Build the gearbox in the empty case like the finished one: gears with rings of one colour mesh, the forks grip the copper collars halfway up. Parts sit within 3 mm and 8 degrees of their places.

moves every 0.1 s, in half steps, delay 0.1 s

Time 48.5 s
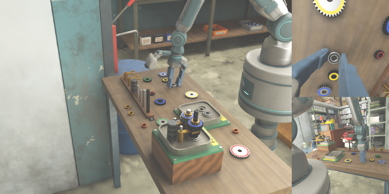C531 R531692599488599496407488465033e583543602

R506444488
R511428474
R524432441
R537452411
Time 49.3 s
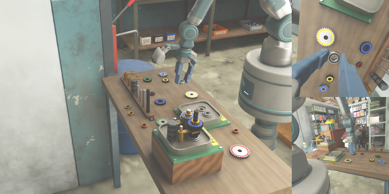C531 R541677574488599497407488465033e598531585

R546498382
R546498384
R542500396
R537504411
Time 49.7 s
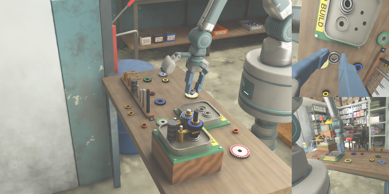C531 R550677551488599497407488465033e602531573

R526508439
R517510463
R507506486
hold
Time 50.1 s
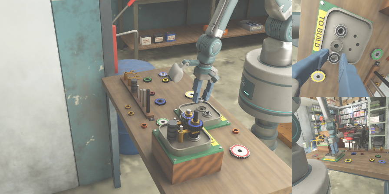C531 R555679539489599496407488465033e603533567

hold
hold
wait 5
R502498504
hold
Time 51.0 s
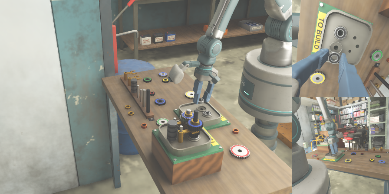C531 R555679539489599496407488465033e603533567

R500496504
hold
hold
R504502498
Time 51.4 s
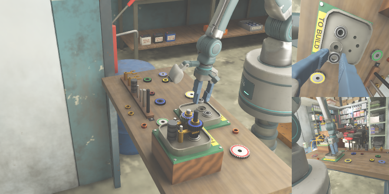C531 R555679540489599496407488465033e603533567

R506506492500500502500
R507510484
R509510480498500502500
R507508482498500502500
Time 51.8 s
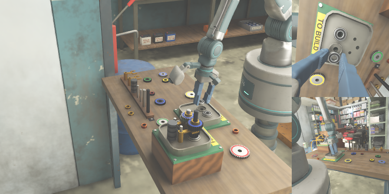C531 R556681537488599496407487465033e603534565

R506506488
R504506496
R502506500
R502508502
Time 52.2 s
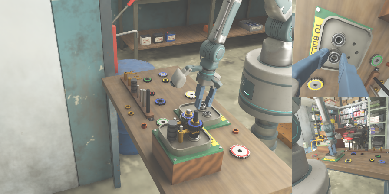C531 R556683535487599496407486465033e602535563

R502508502
hold
R500500502500500502500
hold
